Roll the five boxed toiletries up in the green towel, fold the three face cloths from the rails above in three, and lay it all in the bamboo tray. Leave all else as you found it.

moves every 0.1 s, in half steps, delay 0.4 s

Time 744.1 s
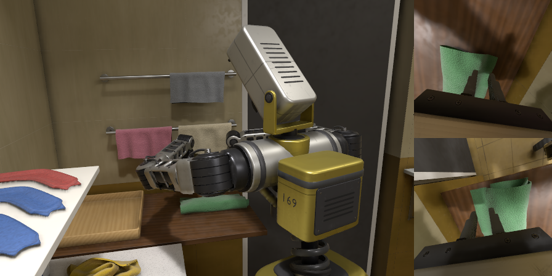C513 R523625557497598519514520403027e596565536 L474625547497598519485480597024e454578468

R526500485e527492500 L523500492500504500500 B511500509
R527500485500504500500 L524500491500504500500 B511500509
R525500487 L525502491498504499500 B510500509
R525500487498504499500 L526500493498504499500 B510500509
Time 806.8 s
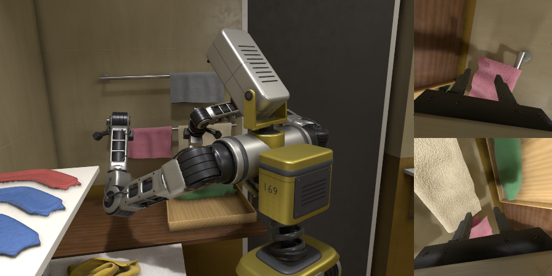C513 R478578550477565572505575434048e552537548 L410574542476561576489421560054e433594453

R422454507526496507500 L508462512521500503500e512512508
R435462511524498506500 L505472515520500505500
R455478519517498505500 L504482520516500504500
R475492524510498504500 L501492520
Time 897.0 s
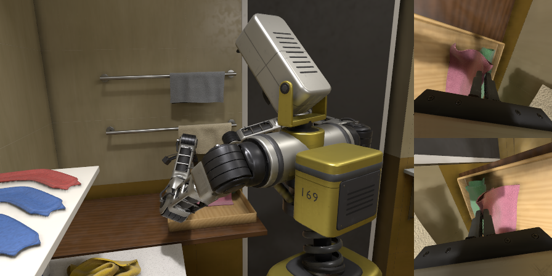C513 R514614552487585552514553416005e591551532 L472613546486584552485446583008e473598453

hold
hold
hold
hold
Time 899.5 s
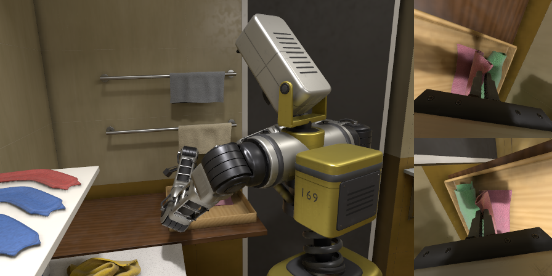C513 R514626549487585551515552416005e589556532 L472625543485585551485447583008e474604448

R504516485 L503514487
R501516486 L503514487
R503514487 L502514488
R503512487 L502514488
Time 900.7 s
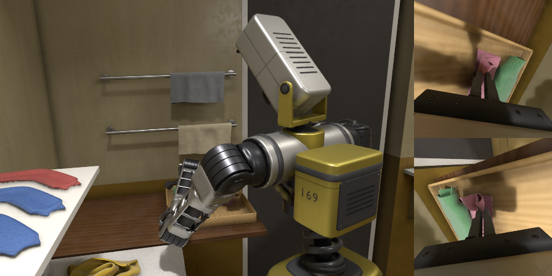C513 R516634540487585551515552416005e588561531 L474634535485585551485447583008e474610439

R502506494 L499506494
hold
L501500498
R500500500
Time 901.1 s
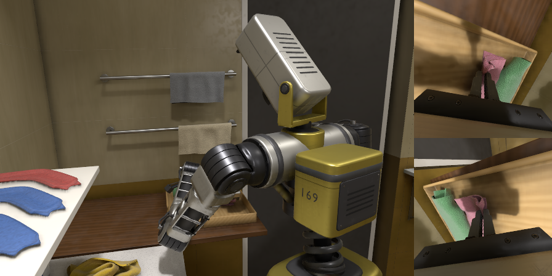C513 R516636538487585551515552416005e587563531 L474636533485585551485447583008e474612437

hold
L500500500500500500506
hold
R500500500498500499508 L498500499497500500510
R500500497e497492500 L500500497496502499503
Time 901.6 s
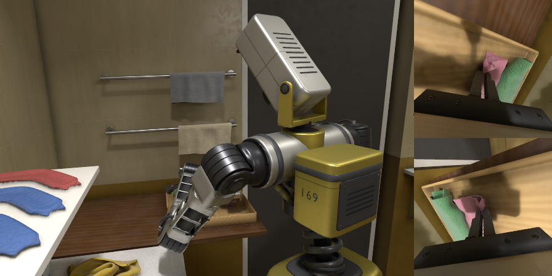C513 R516637537487585551515552416005e587563531 L474637532485585551485447583008e474612436

R500500497497500500509 L501500496496502499500
R501500496497500500500 L501500496497500500510
R501500496497500500509 L501498496497500500518
R501498496
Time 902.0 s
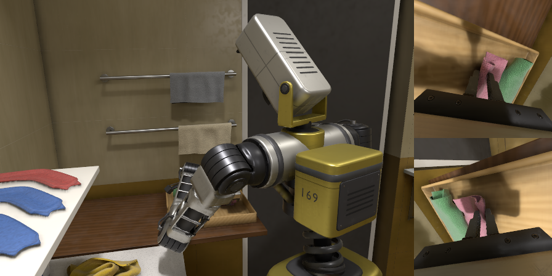C513 R516637537488586550515552416013e586563531 L474637532486586550485448584012e474612436

R500494497500500500506 L500494497500500500506
R500490497 L501490496
R501486496503500500505 L501488496503500500505
R502480497 L501480496
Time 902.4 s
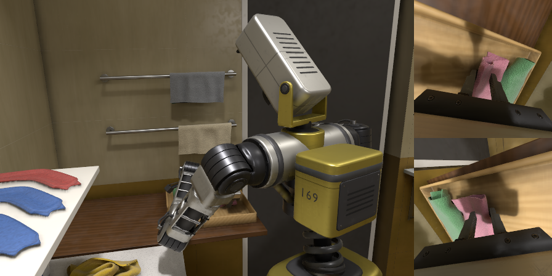C513 R517637536488586549515550415031e587563531 L475637531486586548485450585031e473612436

R501474498504500501503 L502474494504500501503
R500466500506500502500 L502466494507500501500
R500462500509500502500 L501464496509500502500
R499456502514500501500 L498456499513500503500
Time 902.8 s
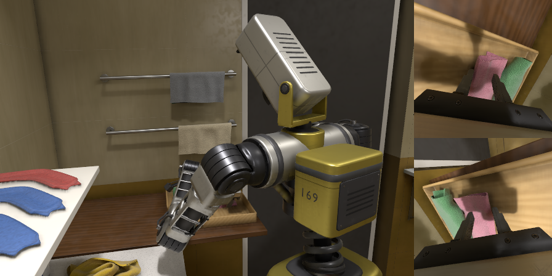C513 R517634535488586550515551416042e587561531 L475634530486586549485449585042e473612436

R498448506519500502504 L499448502517500504504e499502492
R498442509520502503500 L500442503520500503500
R498438509522500505500 L501438506522500505500
R498436512525500504500e494462498 L497436510525500504500
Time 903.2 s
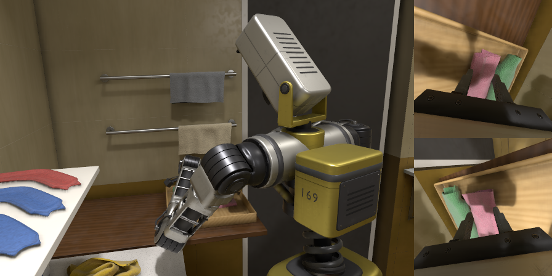C513 R517627535487583554515556418045e587558531 L475627529485583554486444582045e472611435

R498432516525500504500 L497432513525500504500
R496434517525500504500 L496434515525500504500
R498442516522500505500 L498440516522500505500
R497454513516500502500 L497454513516500502500
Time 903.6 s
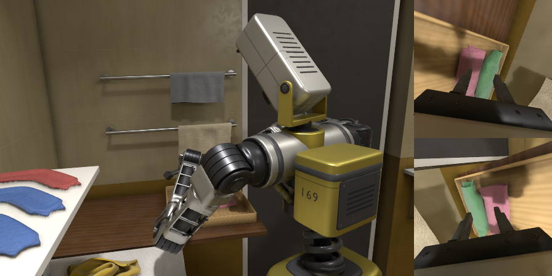C513 R517613537484571568513570430049e586550531 L475613530483571568488430570049e470611433

R497468510512500502500 L498468509512500502500
R498482506 L501482506
L500494503
hold
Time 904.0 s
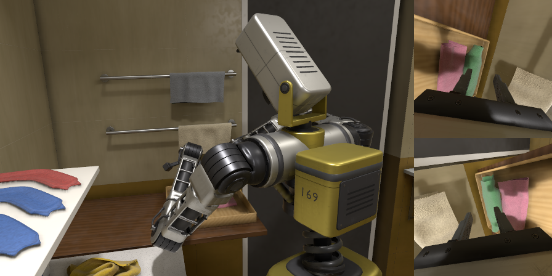C513 R516600540482559578510580441049e585545531 L474600533481560578490420559049e469610434

hold
R503480502503502500500 L502480501503500500500
R506454505504502501500 L507454503506500502500
R509428507509500502500e518456497 L511428506509500502500e503482535
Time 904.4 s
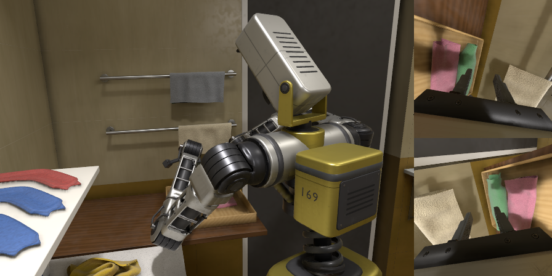C513 R516598541482557580510582444049e585543530 L474598534481557580490418557049e469609435

R512416510512500502500e522450495 L512414510509500502500
R513408516512500502500e526452493 L513408516512500502500
R512408520512500502503e529454492 L512408520513500503503
R511416524513500503500e527460491 L508416522513500503500
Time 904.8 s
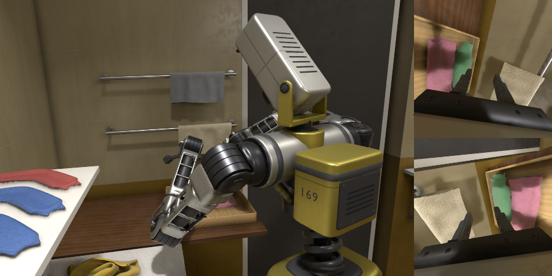C513 R517589542482554582509584447049e587539530 L475589535480554582491416553049e469607439

R507426526513500503500 L507424523513500503500
R504438527513500503500 L506438528513500503500
R503448528513500503500 L505448529514500501500
R502462530513500503500 L500464528514500501500
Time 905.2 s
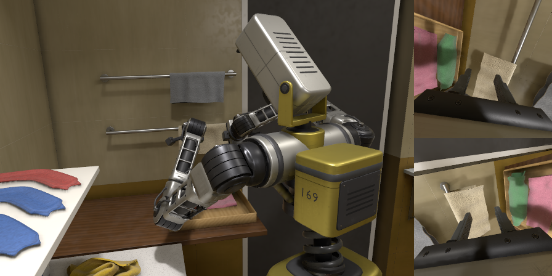C513 R519572545481547586508588453052e592531529 L478572538480547586492412547052e470602447

R498476532513500503500 L496476530513500503500
R494490533 L494488533
R494498536 L494498536
R493504541 L493504541
